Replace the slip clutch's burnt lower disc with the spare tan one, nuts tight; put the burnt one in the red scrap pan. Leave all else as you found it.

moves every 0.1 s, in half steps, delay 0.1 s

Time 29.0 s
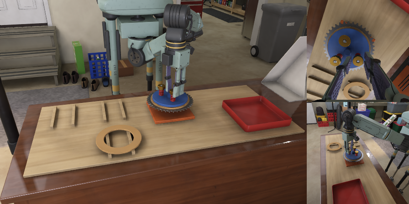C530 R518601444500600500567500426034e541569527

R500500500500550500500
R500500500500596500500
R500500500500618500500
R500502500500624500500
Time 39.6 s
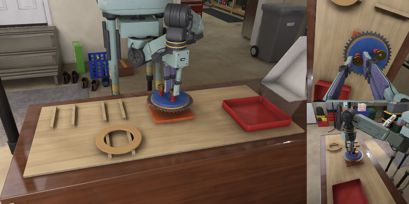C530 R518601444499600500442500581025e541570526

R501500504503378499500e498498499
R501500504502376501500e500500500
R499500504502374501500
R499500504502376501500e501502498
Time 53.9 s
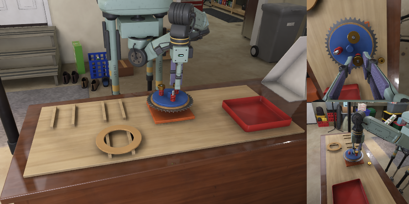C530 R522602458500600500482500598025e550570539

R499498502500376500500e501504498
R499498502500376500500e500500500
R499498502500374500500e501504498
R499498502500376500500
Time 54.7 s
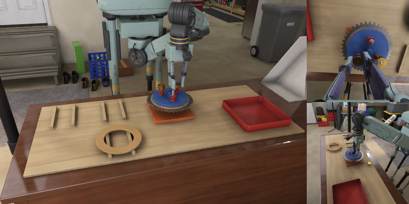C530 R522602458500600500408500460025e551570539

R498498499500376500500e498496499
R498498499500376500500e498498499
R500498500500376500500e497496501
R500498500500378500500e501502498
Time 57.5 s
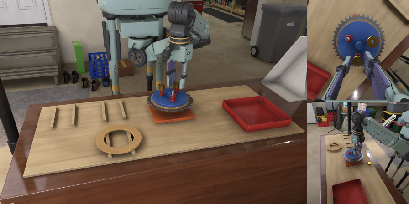C530 R522602459500600500432500573034e553579534

R501500498500616500500
R500500500500618500500e499496502
R500500500500618500500
R500500500500620500500e499494504
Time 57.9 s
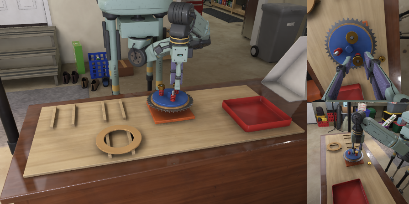C530 R522602458500600500510500599034e553579534

R500500500500620500500e499498502
R500500500500616500500e499498502
R500500500500618500500e500500500
R500500500500618500500
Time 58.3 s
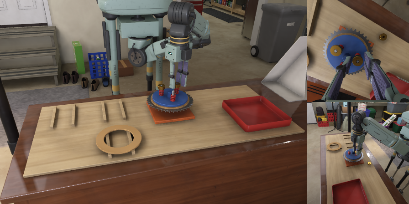C530 R522602459500600500582500557034e553579534

R500500500500612500482
R500502500500570500500
R500500500500526500500
hold
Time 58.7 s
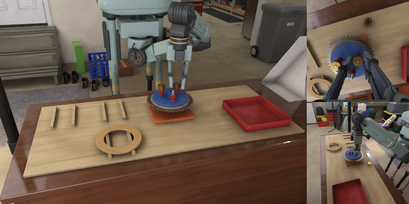C530 R522602458500600500600500497026e553582532

hold
hold
hold
hold
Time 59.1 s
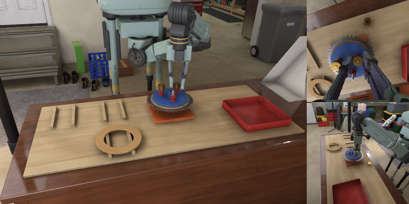C530 R522602458500600500600500496025e553582532

hold
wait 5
R499496502500450500500e497480510
R499496502500400500500
R499496502500378500500
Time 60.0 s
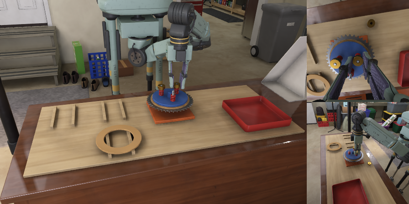C530 R522602458500600500598500520025e553581533

R499496502500376500500
R499496502500376500500
R499496502500376500500
R499496502500378500500
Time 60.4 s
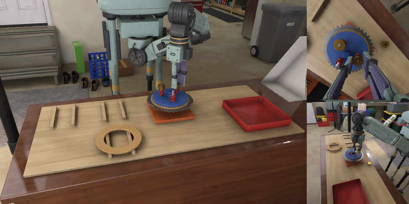C530 R522602458500600500546500589025e552574537

R499496502500374500500e493480510
R499496502500378500500e497494503
R499496502500376500500e497498501
R499496502500376500500e501502498
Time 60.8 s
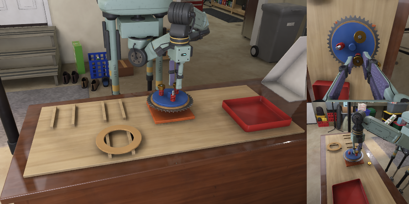C530 R522602458500600500459500591025e551570539

R499496502500376500500e499496502
R499496502499376502500e500498500
R499496502499374502500e499496504
R499496502500376500500e501502498
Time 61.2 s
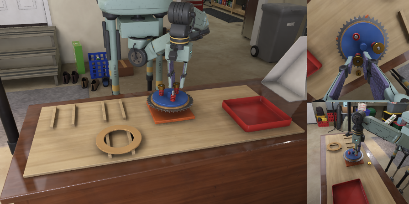C530 R522602458500600500403500524025e550570539

R499496502500378500500e499500497
R499496502500376500500e501502498
R499496502500376500500e501502498
R499496502500374500500e499498502
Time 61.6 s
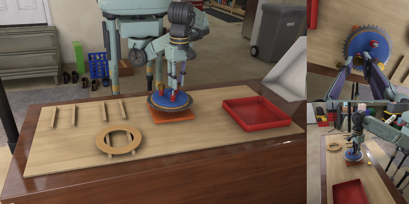C530 R522602458500600500420500440025e550570539

R500496500500376500500e497498501
R500496500500376500500e497494503
R500496500500378500500e500502500
R500496500500376500500e497494503
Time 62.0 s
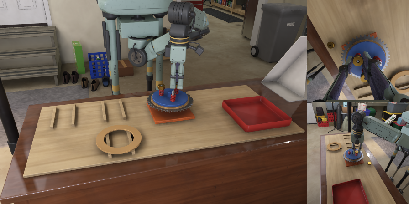C530 R522602459500600500508500400025e550570539

R500496500500382500510
R500496500500424500509
R502498501500470500500
R500502500
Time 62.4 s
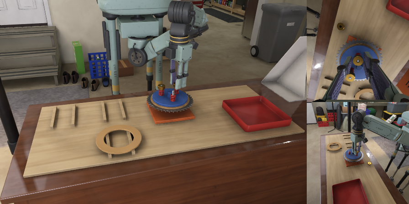C530 R522601459500600500560500420034e549567540

R500502500500508500500
R499500502500550500500
R500500500500596500500
R500500500500618500500
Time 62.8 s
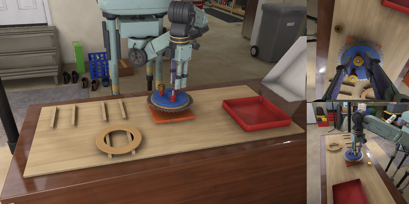C530 R522601459500600500540500408034e549568540

R500500500500624500500e513540479
R500500500500624500500
R500502500500624500500
R500500500500624500500
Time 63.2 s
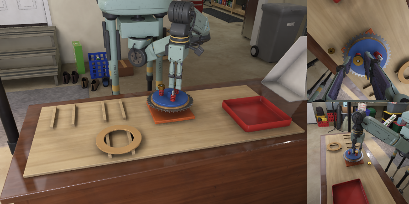C530 R522601459500600500454500411034e552576536

R500500500500624500500e502508494
R500500500500626500500
R500500500498622499500e499496502
R500502500500622500500
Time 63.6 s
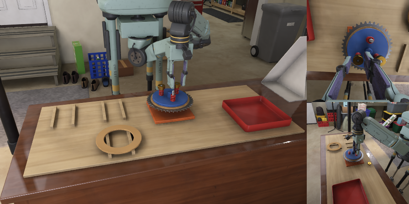C530 R522601459500600500402500482034e553579534

R500500500501622498500e498496499
R498500499500624500500e500498500
R500498500500624500500e499492504
R500500500500624500500e499500502
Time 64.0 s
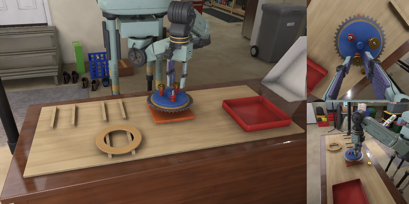C530 R522601459500600500432500574034e553579534

R500500500500622500500e501504498
R500500500500624500500e500500500
R500500500500622500500
R500500500500622500500e499498502
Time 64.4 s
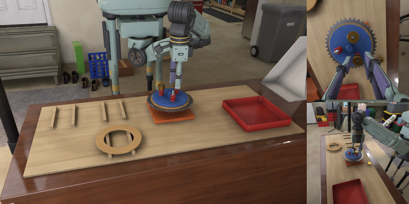C530 R522601459500600500504500600034e553579534

R501500498500624500500e500500500
R500498500500622500500e499492504
R500500500500624500500
R500500500500622500500e502512494
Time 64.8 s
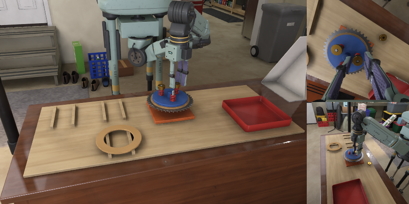C530 R522601459500600500587500550034e553579534

R500502500500616500482e502512494
R500500500500572500500
hold
R500500500500504500500
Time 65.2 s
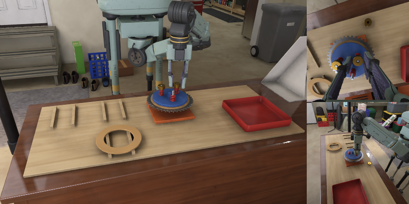C530 R522601459500600500600500497026e553581533

hold
hold
hold
hold
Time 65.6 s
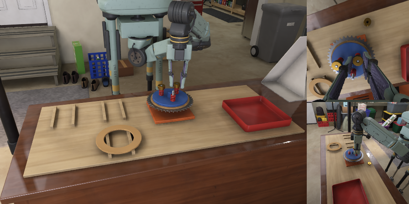C530 R522601459500600500600500496025e553581533

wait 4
R500502500
R500504500
hold
hold
R500504500500450500500
R500504500500400500500
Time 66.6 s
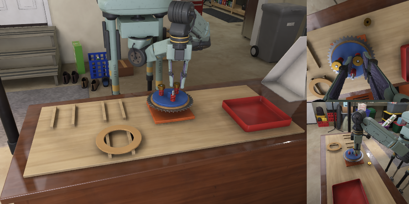C530 R522601459500600500600500497025e553581533

R500504500502380501500
R500502500502374501500
R500502500500376500500e491464520
R500502500500376500500
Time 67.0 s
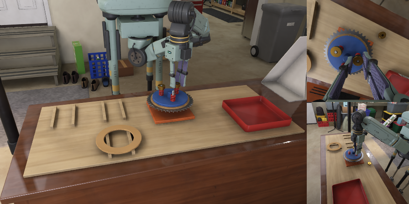C530 R522601458500600500572500569025e552576536

R500502500500378500500e491474516
R500502500500378500500e496488507
R500502500500374500500e499496504
R502502501500376500500e501496504
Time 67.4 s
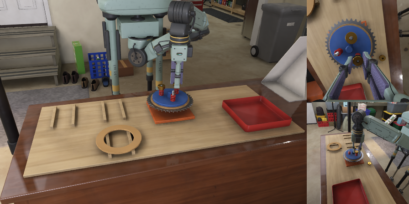C530 R522601458500600500492500600025e550570539

R499502502500376500500e502502501
R499502502500378500500e501500503
R499502502499376502500e503506497
R499502502499376502500
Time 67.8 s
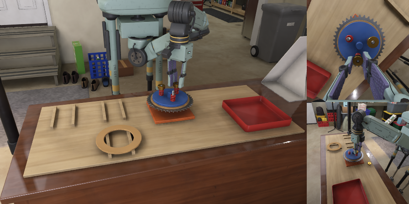C530 R522601458500600500417500555025e550570539

R499502502500374500500e501500503
R499502502502378501500e501502498
R499502502501380503500e503504499
R499502502500374500500e503504499
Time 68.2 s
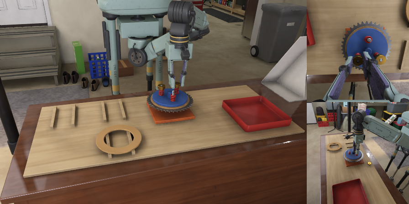C530 R522601458500600500409500459025e550570539

R499502502500374500500e500502500
R500502500499376502500e501504496
R500502500499378502500e499496502
R500502500499378502500e502500501
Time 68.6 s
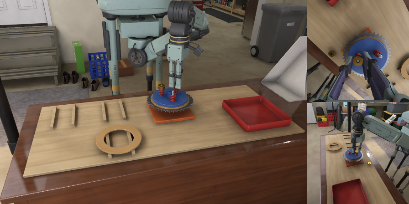C530 R522601459500600500466500406025e550570539

R500502500500376500500e497494503
R500502500500384500510
R500502500500426500509
R500502500
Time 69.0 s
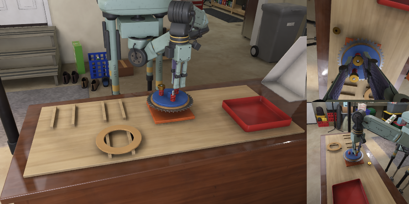C530 R522601459500600500550500413026e549568540

hold
R500500500500508500500
R500500500500550500500
R498500499500596500500
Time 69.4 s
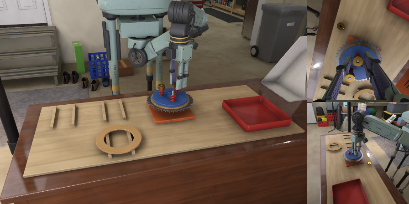C530 R522601459500600500559500419034e549567540

R500500500500618500500
R500500500500622500500
R500500500500622500500
R500500500500624500500e509538478
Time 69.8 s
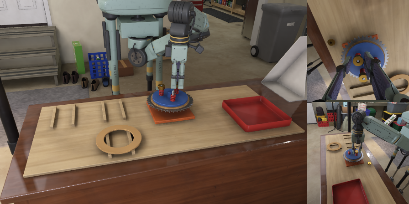C530 R522601459500600500485500401034e551573537

R500500500500622500500
R500502500500624500500e502512492
R500502500501626498500
R500500500499622497500e499494502
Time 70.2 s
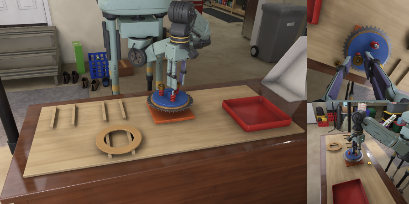C530 R522601459499600500413499451034e553579534

R500500500500624500500
R500498500500624500500e499496502
R500500500500622500500e499498502
R500500500500622500500e499494504
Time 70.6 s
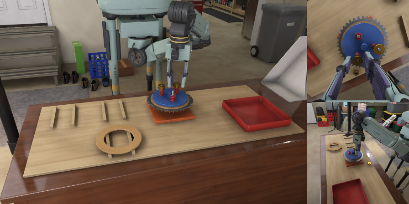C530 R522601459500600500407500537034e553579534

R500500500500626500500e499498502
R500500500500624500500e501502498
R500500500500624500500e500500500
R500500500500622500500
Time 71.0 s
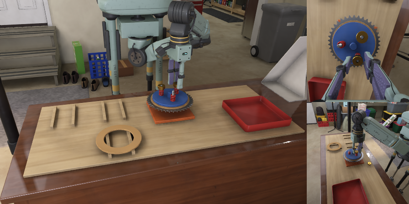C530 R522601459500600500471500596034e553579534

R500500500500624500500e498498499
R501502498500624500500e500500500
R500500500500624500500e499492504
R500500500500624500500
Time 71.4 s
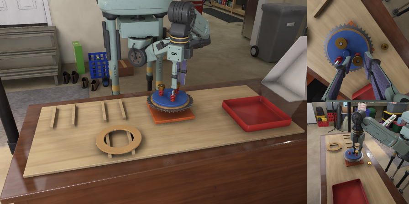C530 R522601459500600500556500583034e553579534

R500500500500626500500e501512492
R500500500500616500482e501512492
R500500500500572500500
R500500500500530500500
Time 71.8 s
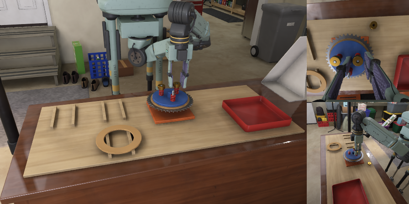C530 R522601458500600500600500510033e553580533

hold
hold
hold
hold
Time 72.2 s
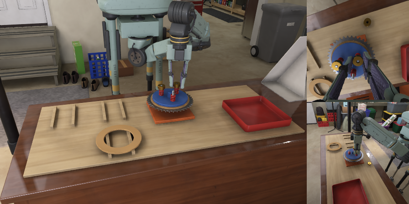C530 R522601459500600501600500496025e553581532

hold
hold
hold
R500500500500450500500
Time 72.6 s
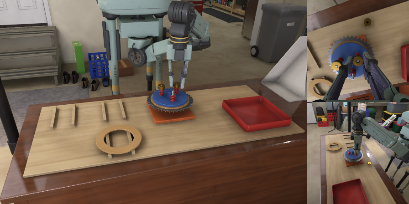C530 R522601459500600501600500496025e553581532

R500500500500400500500
R500500500501378498500
R500500500501376498500e491464520
R500500500500376500500
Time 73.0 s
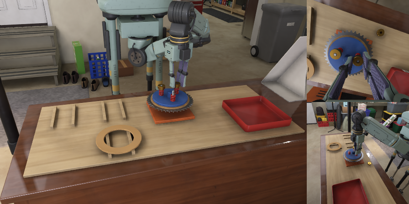C530 R522601458500600500579500561025e552577535

R502500501500378500500
R502500501500376500500
R502500501500376500500e494486504
R500500500502376501500e497498501
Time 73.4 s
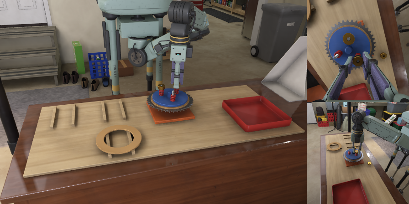C530 R522601458500600500503500600025e550570539

R499500502502376501500e499498502
R499500502500378500500e501502496
R499500502502378501500e500500500
R499500502502376501500e501504496
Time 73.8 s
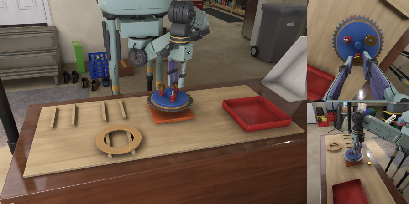C530 R522601458499600500416500555025e550570539

R499500502502378501500
R499500502502378501500e500500500
R499500502500376500500e501504498
R499500502502376501500e501506496
